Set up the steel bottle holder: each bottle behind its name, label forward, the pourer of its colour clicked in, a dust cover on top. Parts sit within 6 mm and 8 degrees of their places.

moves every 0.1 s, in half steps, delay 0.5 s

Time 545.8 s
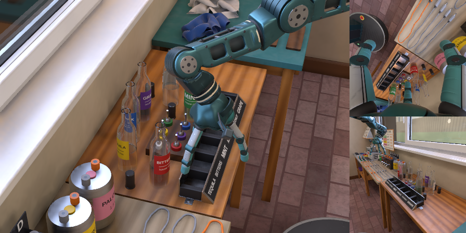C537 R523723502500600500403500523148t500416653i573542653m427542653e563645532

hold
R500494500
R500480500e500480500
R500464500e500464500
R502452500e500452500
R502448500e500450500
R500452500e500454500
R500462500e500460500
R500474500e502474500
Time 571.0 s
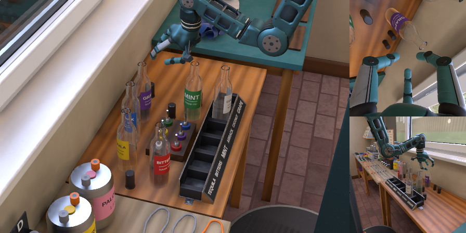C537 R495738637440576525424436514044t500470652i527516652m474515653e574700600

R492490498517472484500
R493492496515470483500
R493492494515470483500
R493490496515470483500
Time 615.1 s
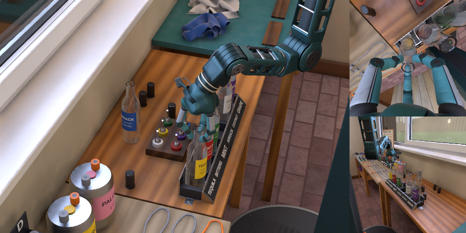C537 R520747548501600500597499523020t500482652i517510652m485509652e592704586

Ri466482475m532483476
R502496500i466482475m532483476
Ri466482475m532483476
Ri466482475m532484476
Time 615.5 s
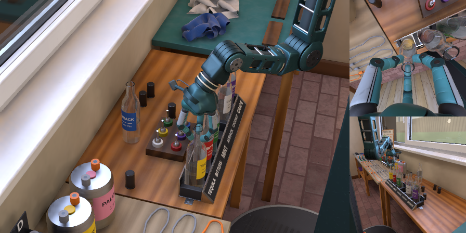C537 R520747548500600500595500532020t500482652i517510652m485509652e592704586

Ri466482475m532484476
Ri466482475m532484476
Ri466483475m533484476
Rt500514493i481490490m518491490
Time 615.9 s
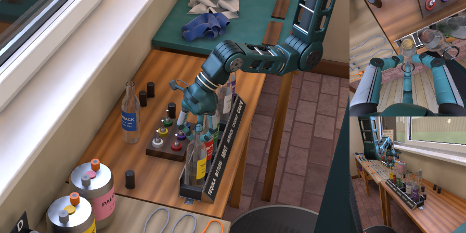C537 R520747548500600500595500532020t500482652i517510652m485509652e592704586

R500496502t500501500i499500500m501500500
Rt500499500i501500500m499500500
R500496500t500499500i501501500m499501500
Rt500499499i501501499m499501499
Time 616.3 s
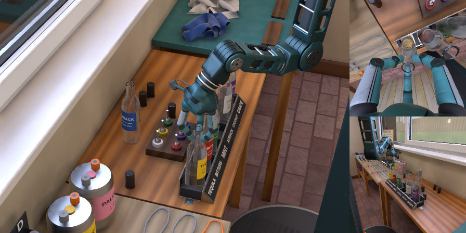C537 R520747548500600500595500532020t500482652i517510652m485509652e592704586

Rt500498499i502501499m499501499
Rt500491500i507504500m491505500
Rm490506500
Rm491505500
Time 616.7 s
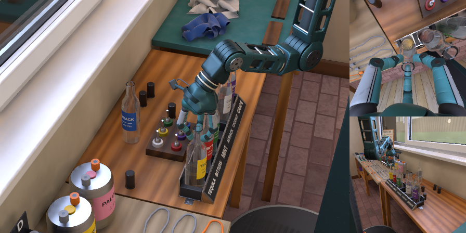C537 R520746548500600499595500532025t500479652i519511653m483510653e592704586

Ri502501500m497502500
hold
Rm501499500
hold
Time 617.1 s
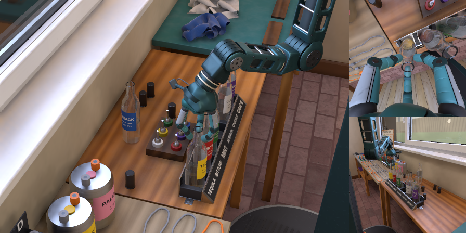C537 R520746548500600499595500532035t500474652i523513652m478513652e592704586

R500502500
hold
hold
hold
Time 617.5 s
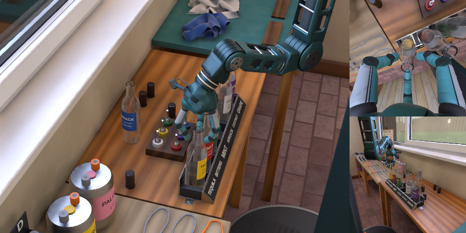C537 R520746548500600499595500532044t500470652i526515652m473515652e592704586

R500476500t500495500i504502500m496502500
R500450500
R497442505500504500500
R493446513502510500500
R486460523502520499500
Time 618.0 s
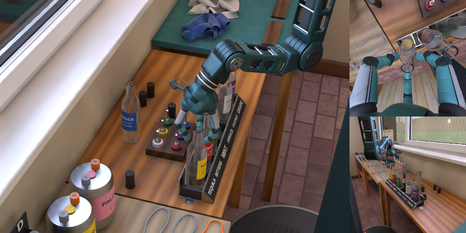C537 R520746548500600499595500532044t500470652i526515652m474515652e592704586

R478480531500526498500
R471502542500530500500
R467520549500530500500
R463540557500526500500
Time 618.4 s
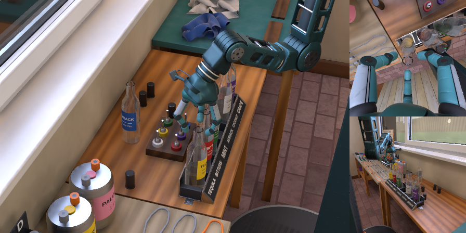C537 R519735549499600500596501528053t500465652i530517652m470517652e589704585

R459556562500520500500
R459566564502516500500
R459572562501514502500
R460574560501516502500
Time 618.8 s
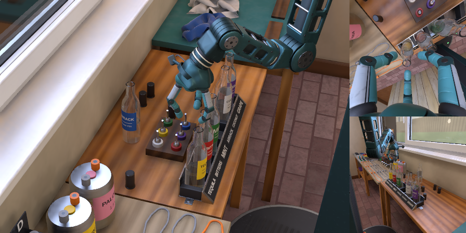C537 R514735558500600500600500507053t500465652i530517652m470517652e586703584

R462576560501520502500
R462576559500520502500
R463574555500518502500
R470562544502516500500
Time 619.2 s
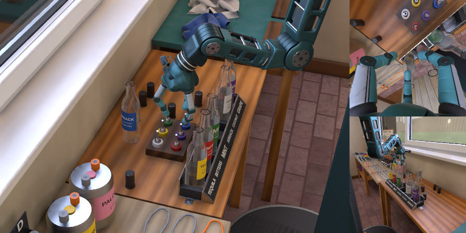C537 R506746570501600500600499495053t500465652i530517652m470517652e585703586

R479544532502512500500
R490522516
hold
R500500500
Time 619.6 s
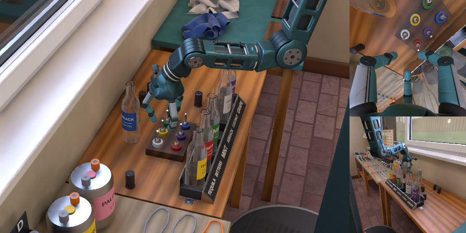C537 R496765584501600499598499479053t500465652i530517652m470517652e579702588

hold
hold
hold
hold
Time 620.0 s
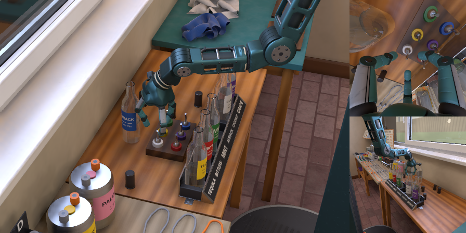C537 R493771589501600500596499473053t500465652i530517652m470517652e575701588

R500516502t500504500i496498500m504498500
R500536502
R498552501t500504500i496498500
R498562501t500504500i496498500m504498500
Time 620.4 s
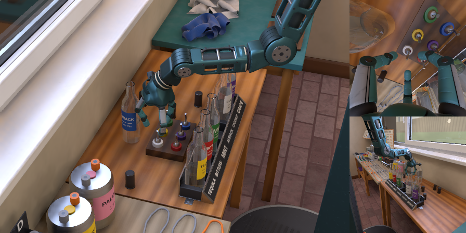C537 R493771589500600500596500474053t500465652i530517652m470517652e575701588

R500556500t500504500i496498500m504498500
R500540500t500504500i496498500
R500520500t500504500i496498500m504498500
Rt500504500i496498500m504498500
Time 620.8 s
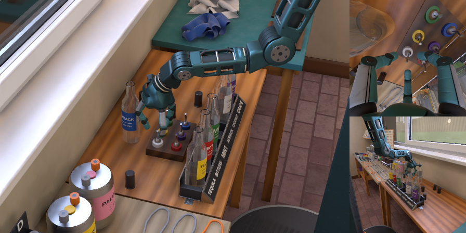C537 R493778589501600500596499474045t500469652i527515652m473516652e573700588

Rt500504500i496498500
Rt500504500i496498500m504498500
Rt500504500i496497500m504498500
Rt500499500i499499500m501500500
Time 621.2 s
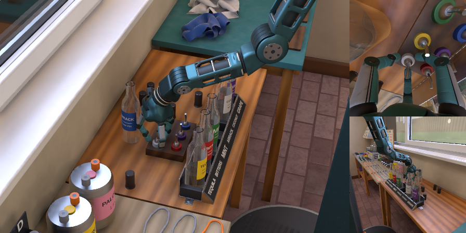C537 R493787589501600500596499474037t500473652i523513652m476514652e568699588

Rt500510496i486492493m513492494
Rt500520490i474485483m526485484
Rt500528484i466480474m534481475
Rt500526485
